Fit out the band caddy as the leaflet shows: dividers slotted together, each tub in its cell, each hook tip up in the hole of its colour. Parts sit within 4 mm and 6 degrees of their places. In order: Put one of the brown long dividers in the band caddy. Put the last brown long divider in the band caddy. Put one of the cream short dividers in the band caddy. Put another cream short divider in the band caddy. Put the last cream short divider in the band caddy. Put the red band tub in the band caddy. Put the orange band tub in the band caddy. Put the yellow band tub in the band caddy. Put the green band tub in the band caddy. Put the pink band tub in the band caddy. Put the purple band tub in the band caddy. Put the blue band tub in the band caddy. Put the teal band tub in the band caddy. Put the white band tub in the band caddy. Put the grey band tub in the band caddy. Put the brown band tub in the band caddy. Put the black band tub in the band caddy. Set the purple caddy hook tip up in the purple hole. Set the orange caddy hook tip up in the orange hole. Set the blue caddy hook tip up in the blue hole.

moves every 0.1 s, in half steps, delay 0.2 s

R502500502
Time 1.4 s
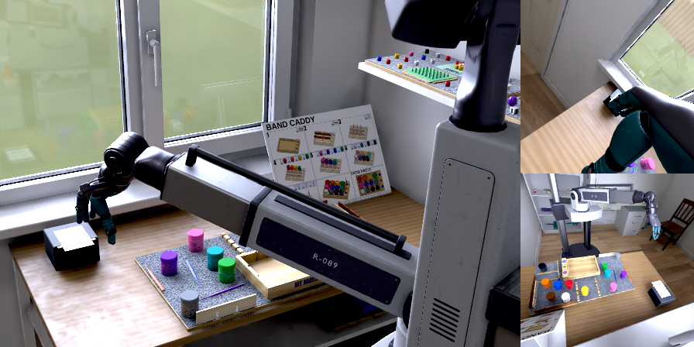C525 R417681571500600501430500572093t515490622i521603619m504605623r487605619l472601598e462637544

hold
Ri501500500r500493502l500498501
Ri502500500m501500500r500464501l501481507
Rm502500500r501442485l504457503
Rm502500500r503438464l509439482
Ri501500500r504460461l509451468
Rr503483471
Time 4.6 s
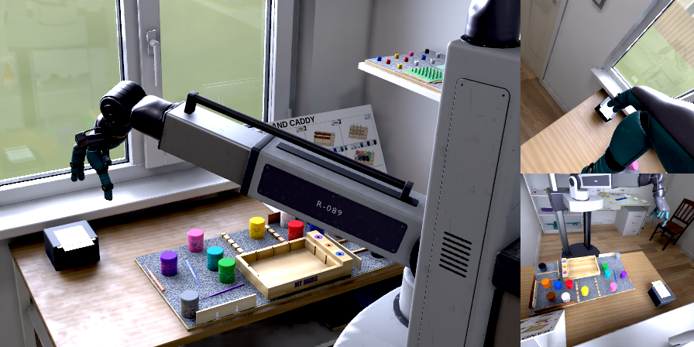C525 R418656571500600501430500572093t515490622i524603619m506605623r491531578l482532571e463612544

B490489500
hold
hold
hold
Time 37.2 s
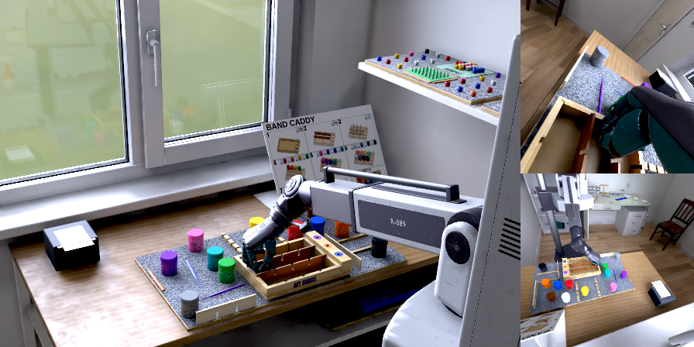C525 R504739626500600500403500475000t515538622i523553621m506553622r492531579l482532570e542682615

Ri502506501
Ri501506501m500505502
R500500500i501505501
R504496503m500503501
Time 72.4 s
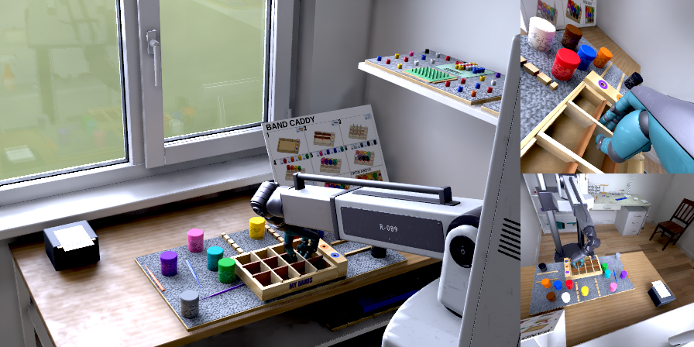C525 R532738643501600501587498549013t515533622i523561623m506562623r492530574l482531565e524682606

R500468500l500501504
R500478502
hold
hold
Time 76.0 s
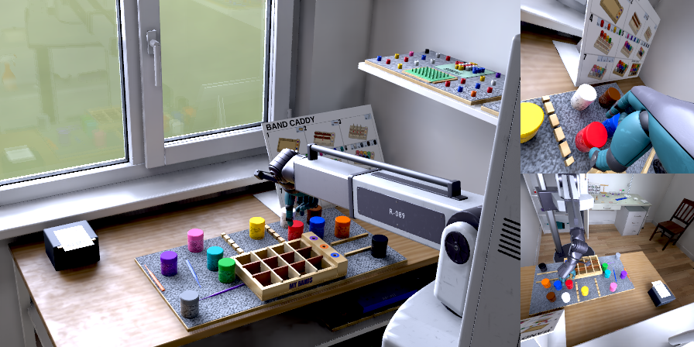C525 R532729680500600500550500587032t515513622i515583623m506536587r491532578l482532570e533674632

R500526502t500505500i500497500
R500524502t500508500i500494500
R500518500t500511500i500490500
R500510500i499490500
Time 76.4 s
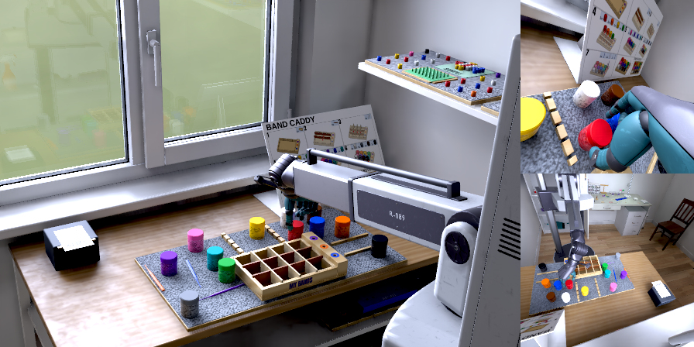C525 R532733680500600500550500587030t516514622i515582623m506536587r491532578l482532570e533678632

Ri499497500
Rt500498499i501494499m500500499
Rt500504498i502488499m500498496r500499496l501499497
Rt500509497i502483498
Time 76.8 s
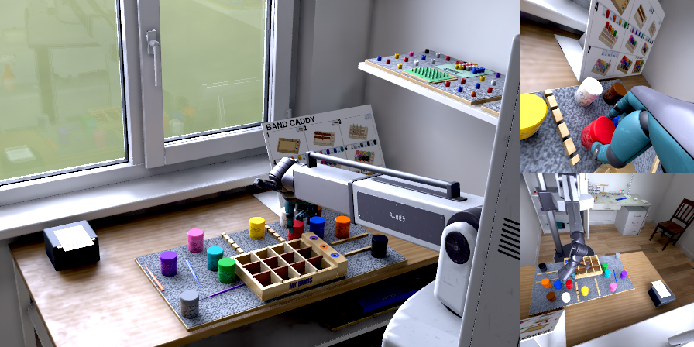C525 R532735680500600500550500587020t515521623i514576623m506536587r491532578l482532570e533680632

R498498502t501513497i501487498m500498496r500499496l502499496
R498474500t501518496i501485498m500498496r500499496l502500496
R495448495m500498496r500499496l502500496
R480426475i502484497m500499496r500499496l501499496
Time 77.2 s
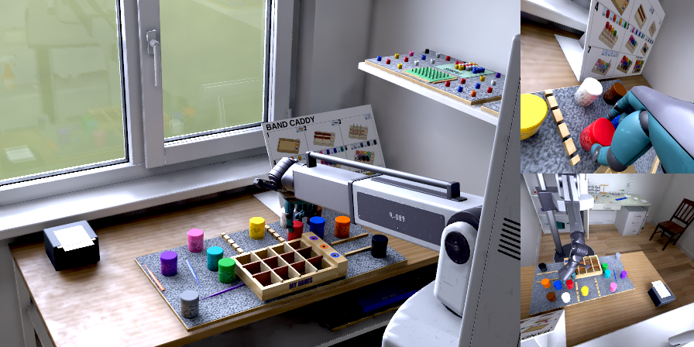C525 R532735680500600500550500587019t515519622i515572623m506534583r492531575l483531567e533680632

R460418449t501516496m500499496r500499496l501499496
R441438426t501515497m500499496r500499496l501499496
R429466410m500499496r500499496
R424486403m500499496r500499496l500500498
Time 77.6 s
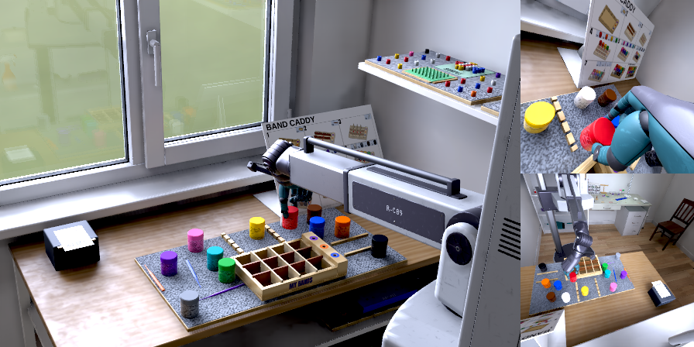C525 R526719672500600501550499587018t515519622i515572623m507533578r492529570l483530561e529667626

R422496403m500499496r500500496
R420502402
R427504409t502516496m500500497r500500497l500501499
R444512430
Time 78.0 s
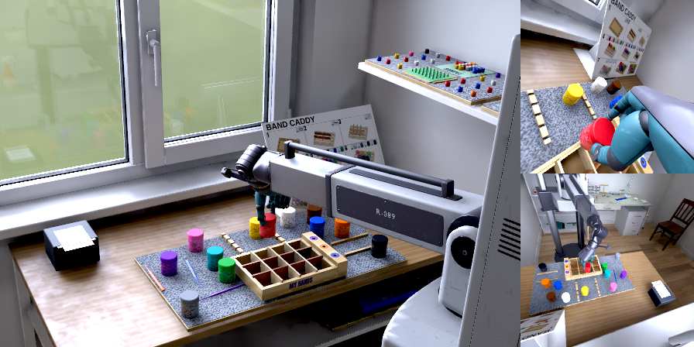C525 R509716651500600501550499586018t515519622i515572623m507531573r492529567l483530558e516663608

R463522454m500501498r500500497
R483518479
hold
R500502502498502502500
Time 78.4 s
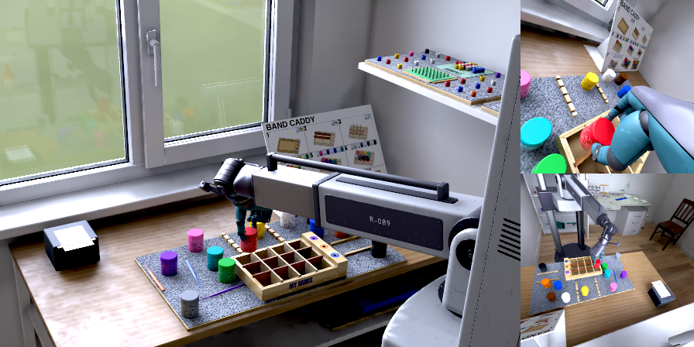C525 R498719637500600501550499587018t516519622i515572623m507532570r492529564l483531557e506665594

R500500502
hold
hold
hold
hold
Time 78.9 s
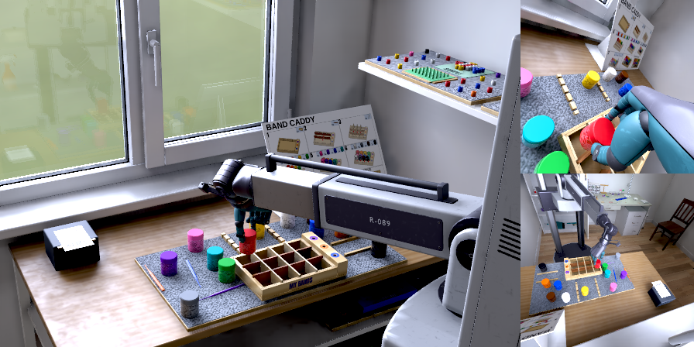C525 R498719637500600500551500586018t516519622i515572623m507532570r492529564l483531557e506665594

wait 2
R502512502
R501524504
R499534504
R500542502
R500546502500498500500
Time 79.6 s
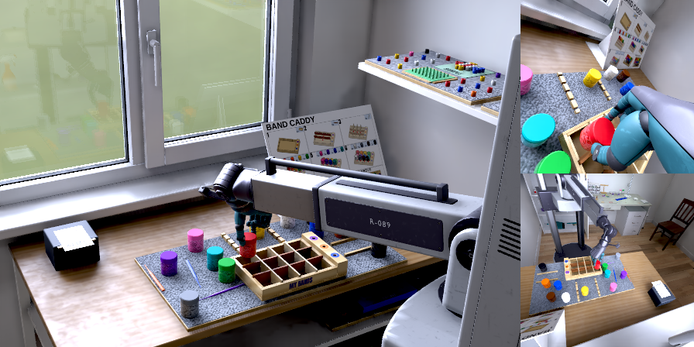C525 R498723637500600500551500586018t516519622i515572623m507532570r492529564l483531557e506668595

R500544502t500512498i501488499
R502532500t500504500i500496500r500500499
R502518500t500499500i500500499r500500499
R500508500i500500499r499500500
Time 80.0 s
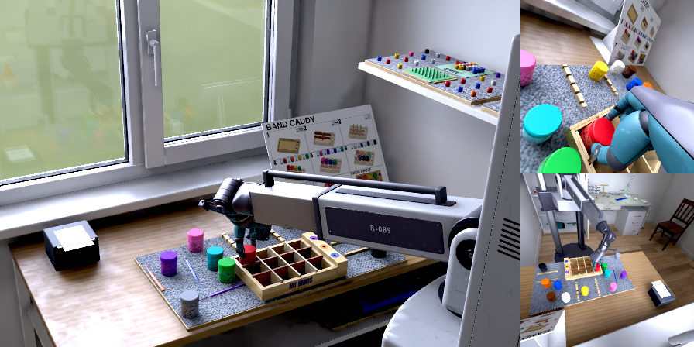C525 R498732637500600500550500587018t515519622i515573623m507532570r492529564l483531557e506676595

Rt500499500i500501500r499500500
Rr500500499
Rt500497500i500503501r501500500
Rt500494500i500507500m500500504r500500503l500500504
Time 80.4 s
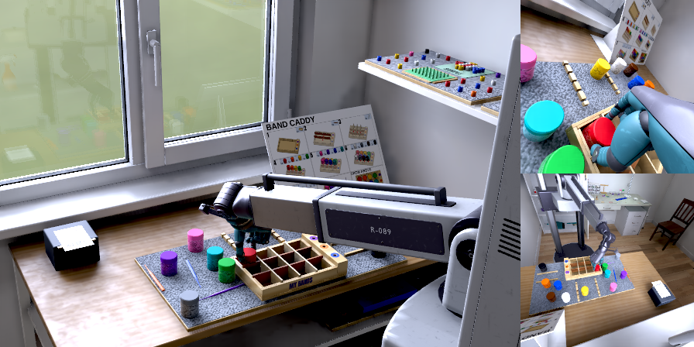C525 R498734637500600500550500587021t515517622i515574623m507532570r492529565l483531557e506678595

Rt500495500i500507500m500501507r499501506l500500505
R502488502t500497500m500500509l500501509
R505462505500494500500m500503510r499503506l500501505
R523448520500484500500i500501500m500502506r500502505
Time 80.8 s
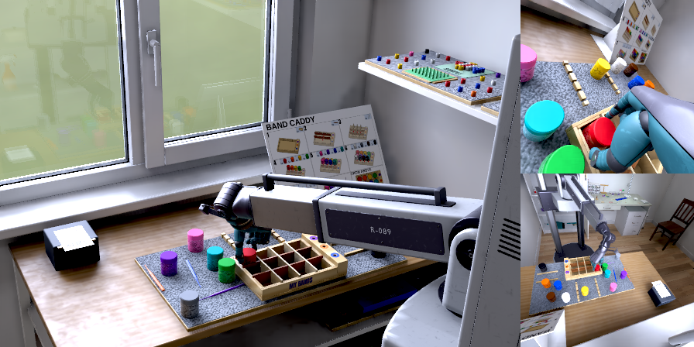C525 R498734637500600500550500587029t515512622i515581623m507533575r492529569l482531561e506678595

R556452545500472500500m500501505r500501503l500501502
R583468566500462500500t500501500m500501503r500501503l500501502
R596486574500458500500m500501503r500500504l500501505
R601498577500456500500m499501502
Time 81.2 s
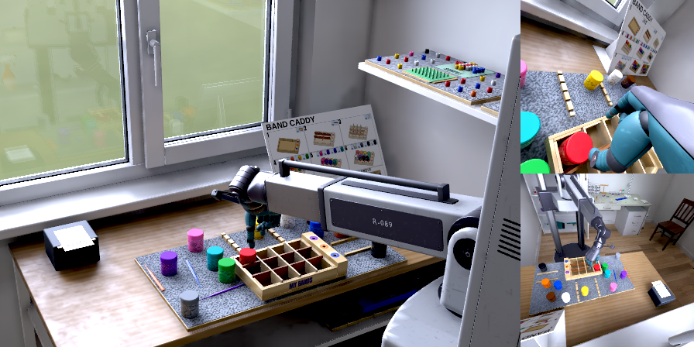C525 R504725642500600500540500592031t515512622i515582623m507534582r492531574l482532565e514670597

R601502577502458500500m499501502l500500504
R599500577502458500500
R599500577502458500500
R601500579502458500500m500501501
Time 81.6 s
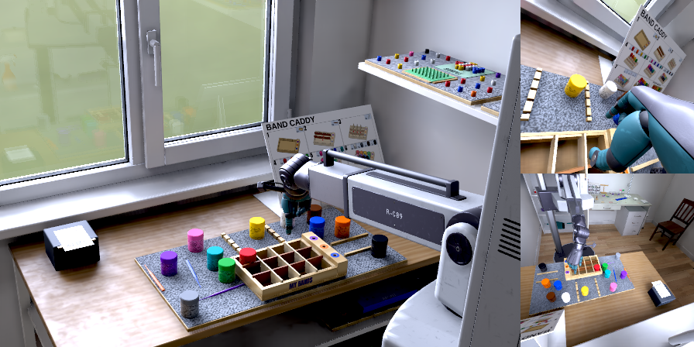C525 R528723660500600499505501600031t515513622i515582623m506535586r492531578l482532570e540668609

R599502577502458500500
R599502577500458500500
R598502574500458500500
R581512564502462500500
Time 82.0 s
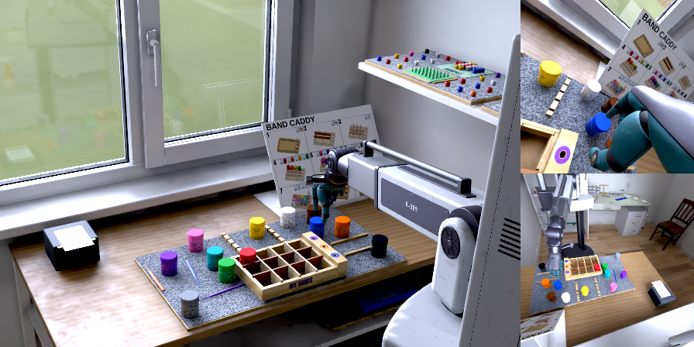C525 R550723676500600500473500596031t515513622i515583623m506536587r492531579l482532570e565668625

R549532538502474500500
R522538516500488498500
R505522505500496498500
hold
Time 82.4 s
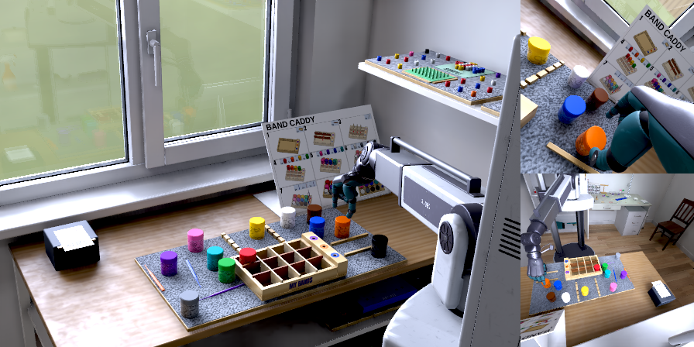C525 R564726687500600500452500588031t515513622i515583623m506536587r492531579l482532570e584672640

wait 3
R498500500
R496500499
hold
hold
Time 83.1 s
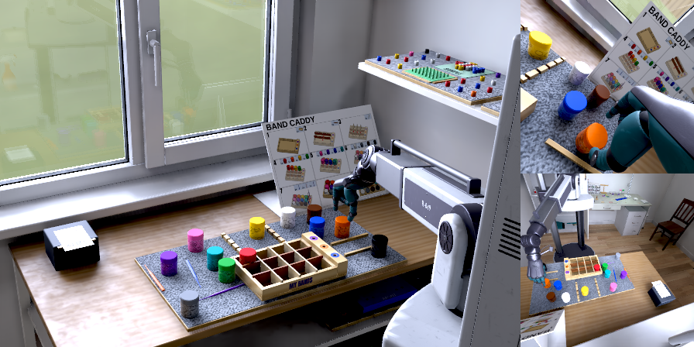C525 R565729688500600500450500587031t515513622i515583623m506536587r492531579l482532570e585674641

hold
R502512502
R504526503t500501500i500501500
R502530502t500505500i500497500
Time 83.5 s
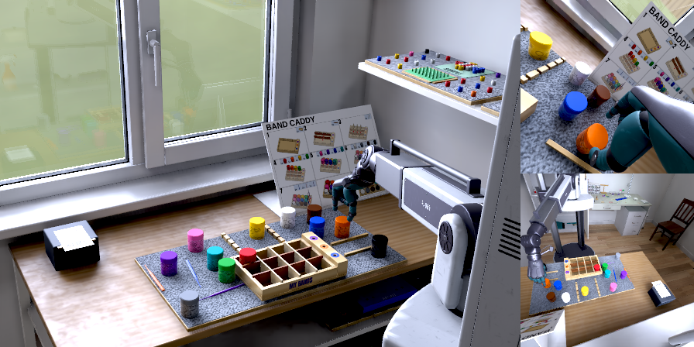C525 R565729688500600500450500587031t515513622i515583623m506536587r492531579l482532570e585674641

R500526500t500508500i500494500
R500516500t500510500i500490500
R500510500t500508500i500490500
Ri500497500
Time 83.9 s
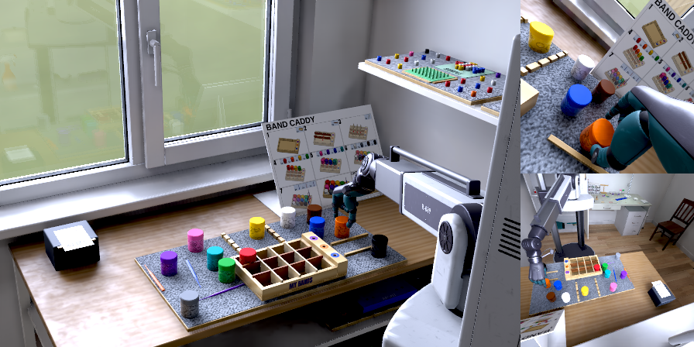C525 R566735688500600500450500587024t515518622i515579623m506536587r492531579l482532570e585679641

Rt500498499i500494499m500500499r500500499
Rt500504498i501488499m500498496r500499496l501499497
Rt501510497i502483498
R498496502t501513497i501487498m500498496r500499496l502499496
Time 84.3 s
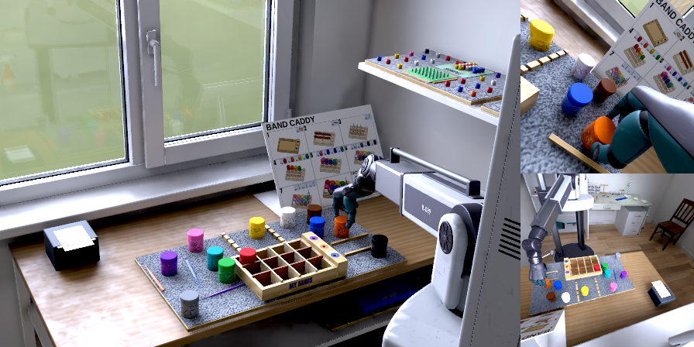C525 R566736688500600500450500587021t515519622i515574623m506536586r492531578l482532570e585680641

R498472502t501518496i501484498m501498496r500499496l502499496
R494446497m501498496r500499496
R473424479i502484497m500499496r500499496l501499496
R446418459t501515496m500499496r500499496l501499496
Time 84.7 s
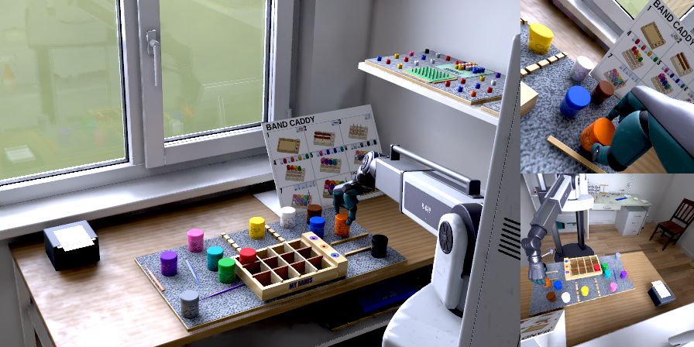C525 R566732688500600500451500587018t515519622i515572623m507534581r492530574l483531565e585678641

R419438438m500499496r500499496
R405468424m500499496r500499496l500500497
R397490419t502516497m500499496r500499496
R394498418500498502500
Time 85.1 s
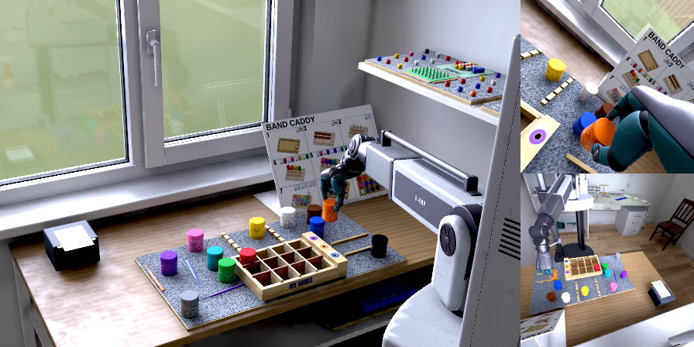C525 R552717677501600500451500587018t515519622i515572623m507532576r492529570l484530560e576664633

R395500421m500500497r500500496l500501499
R395500419
R397502419
R403504424t501516496m500500498r500500497l501501499
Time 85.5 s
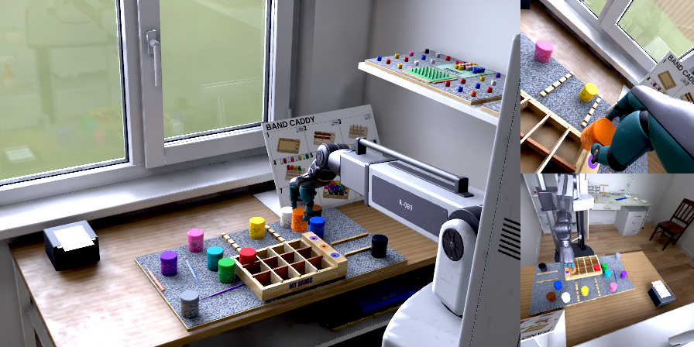C525 R529716660500600501450500587018t515519622i515572623m507532573r492528566l483530558e558663616

R424512441
R451520464
R476514484
R493506495
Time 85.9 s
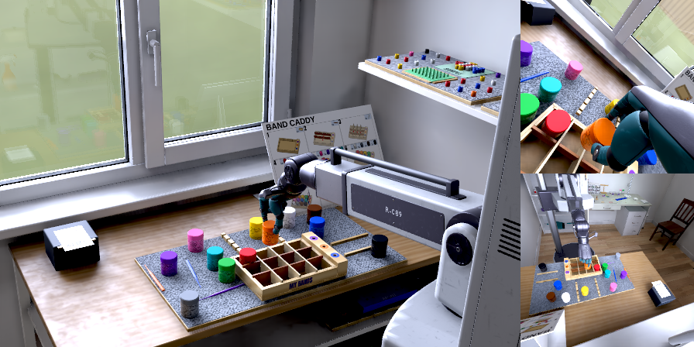C525 R511718645500600501450500587018t515519622i515572623m507532571r492528564l483531556e542664602

hold
R500500502
hold
hold
R502500502
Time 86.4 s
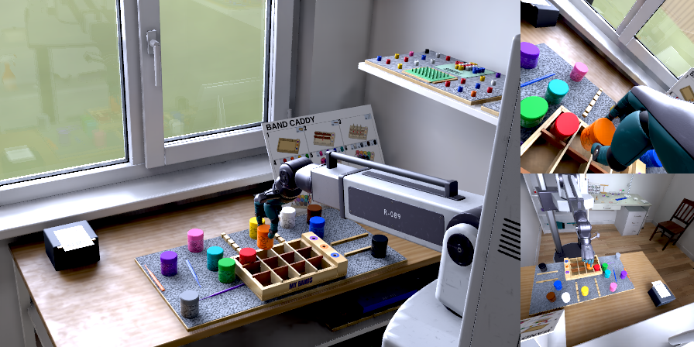C525 R509720643500600500450500587018t515519622i515572623m507532570r492528564l483531556e540665600

hold
R502500502
hold
hold
hold
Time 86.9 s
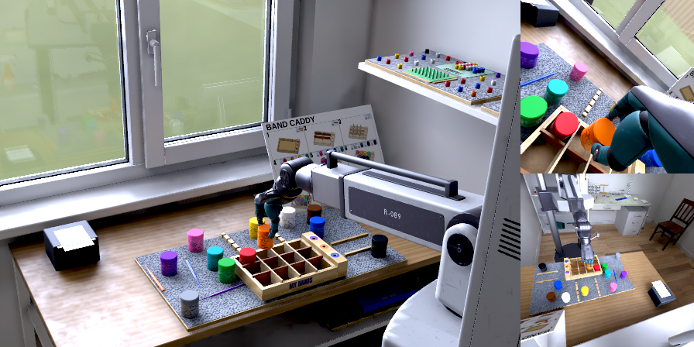C525 R509720644500600500450500587018t515519622i515572623m507532570r492528564l483531556e540665601

R498510502
R498520502
R498534502
R500542502
R500546502
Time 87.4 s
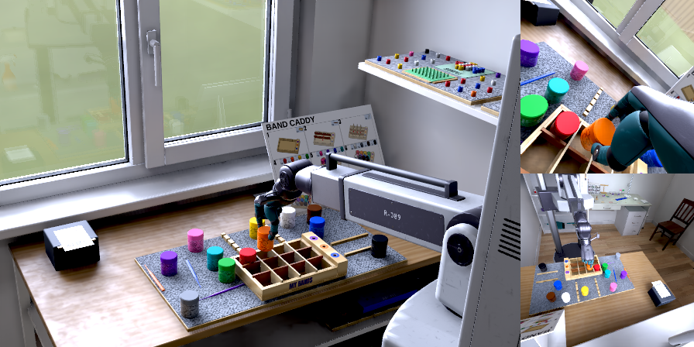C525 R509722644500600500450500587018t515519622i515572623m507532570r492528564l483531556e540667601

R500544502t500512498i501488499
R500532500t500504500i500496500r500500499
R500520500t500499500i500500499r500500501
Rr499500500
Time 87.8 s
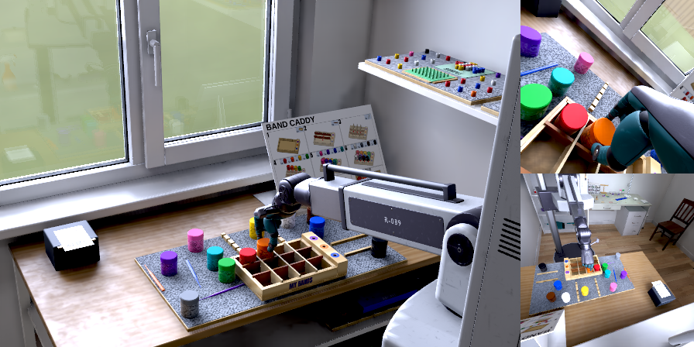C525 R509731644500600500450500587018t515519622i515572623m507532570r492528564l483531556e540675601

Rt500500499i500501500r500500499
Rt501500500i500501500r500500499
Rt500498500i500503500
Rt500494500i500509500m500500503r500500503l500499504
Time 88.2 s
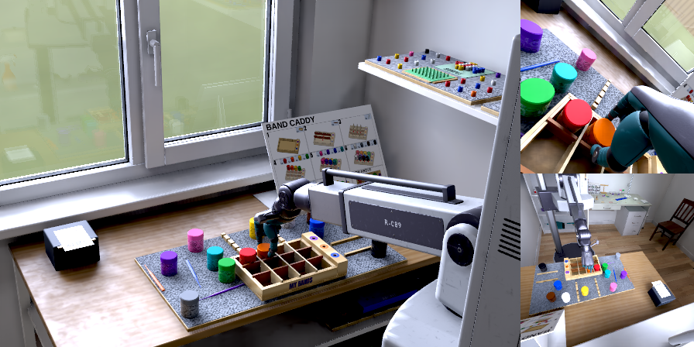C525 R509734644500600500450500587021t515517622i515573623m507532570r492528565l484531556e540677601

Rm500501507l499500505
R500488502t500497500m500500509r499502508l499500509
R499464504m499503510r499501506l499500506
R495450530t500501500r499501505l500500506
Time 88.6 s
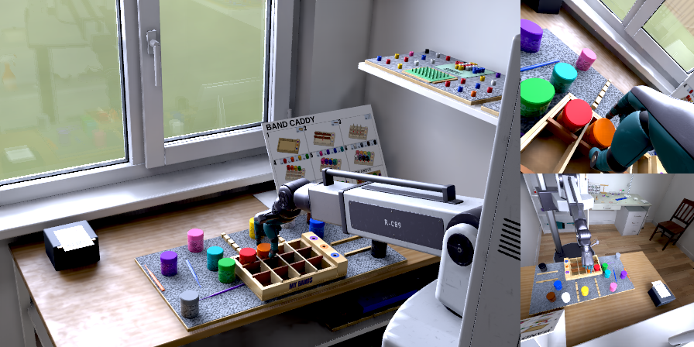C525 R509734644500600500450500587030t515512622i515582623m507532575r493528568l483531560e540677601

R491452571m500502504r500501503l500500505
R485470605m500501503r500501503
R485488617m500501503r500501503l500501502
R483498619m500501503l500501502
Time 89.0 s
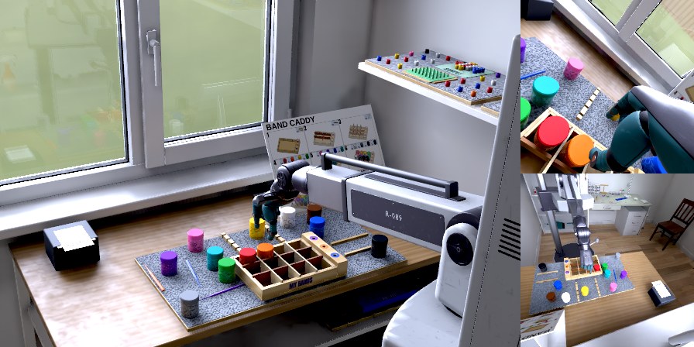C525 R508724654500600500450500587031t515512622i515583623m506535583r492530575l482531567e538670608

R485504619m500501503r500501502
R487516595l500501502
R493534556m500501501
R497536522
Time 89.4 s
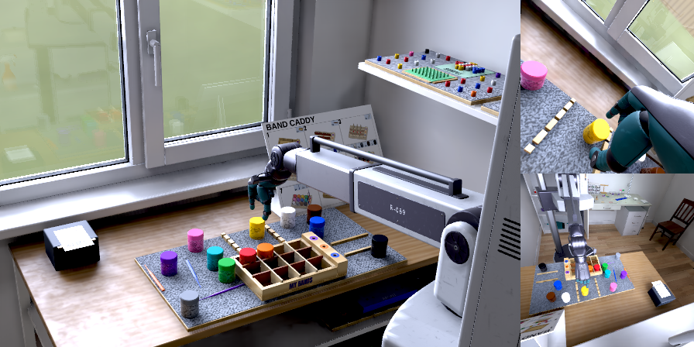C525 R505724679500600499450500586031t515513622i515583623m506536586r492531578l482531569e534669632

hold
R500506500
hold
R500500500
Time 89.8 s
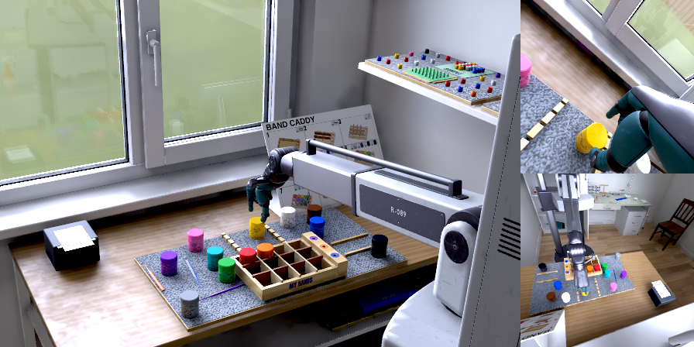C525 R504729684500600500450500587032t515513622i515583623m506536587r492531578l482532570e533674640

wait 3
R500498500
hold
R500500500
hold
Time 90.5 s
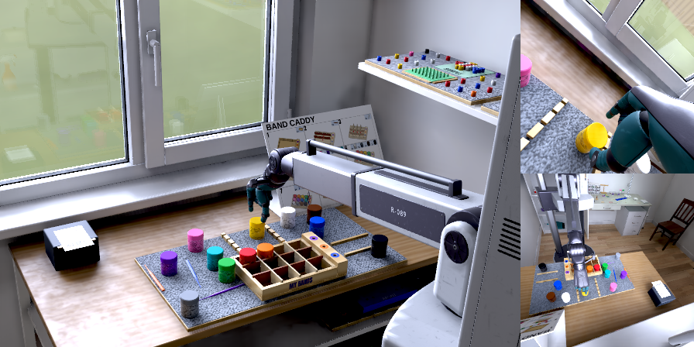C525 R504729684500600500450500587032t515513622i515583623m506536587r492531578l482532570e533674639

R500502500
R500512502
R500522502500502498500t500501500i500501500
R500526502t500505500i500497500
R500524500t500508500i500493500
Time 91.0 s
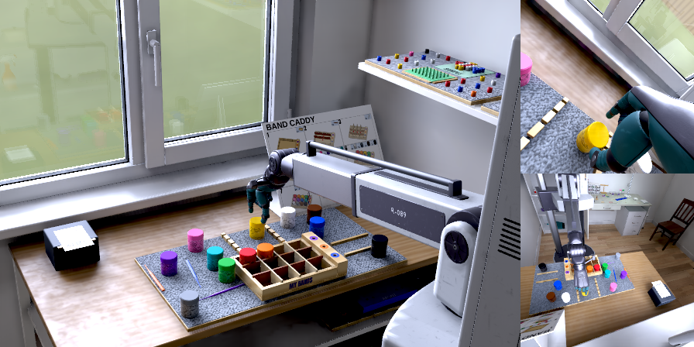C525 R504731684500600500450500587032t515513622i515583623m506536587r492531578l482532570e533675639

R500520500t500510500i500490500
R500512500t500508500i500490500
Rt500501500i500499500
Rt500499499i501493499m500500499r500500499
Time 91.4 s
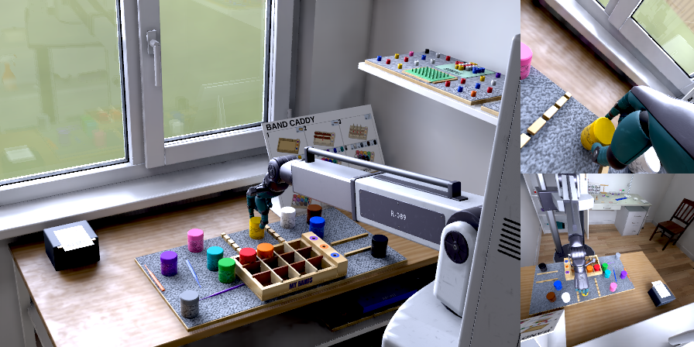C525 R504735684501600500451500587022t515519622i515577623m506536587r492531578l482532570e532680639

Rt501505498i502487498m500498496r500499496l501500497
Rt501511497i502483497l502499496
R500496502t501514497i501488498m500498496r500499496
R500474500t501517496i501487498m500498496r500499496l502499496
